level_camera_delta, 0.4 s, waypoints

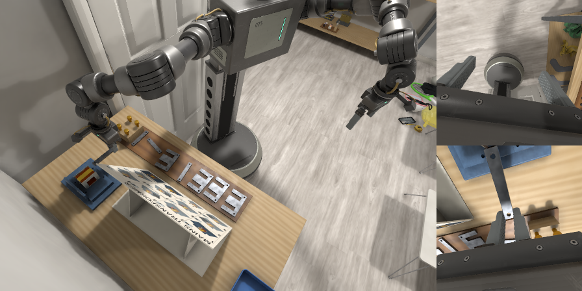R -357 792 522, 1 100 0, -80 0 61, 15. L 559 621 572, 0 100 0, -84 0 -55, 110. Base. Camera 901, 5 82 57, 100 -7 0

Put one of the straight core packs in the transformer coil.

R415500458500498501485 L500500500 B500500500
